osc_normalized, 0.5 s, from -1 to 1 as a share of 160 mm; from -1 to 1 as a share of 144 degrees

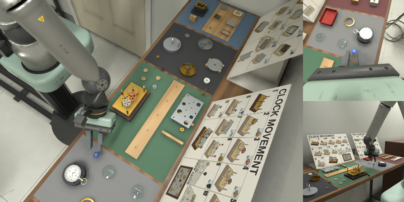R 452 -173 921, 22 -57 -79, -93 -36 1, 22. Base. Camera 693 -234 1586, -23 39 -89, 85 53 1

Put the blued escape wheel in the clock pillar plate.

[0.001, -0.008, -0.031, 0.000, 0.000, -0.002, 0.60, 0.000, 0.000, 0.000]
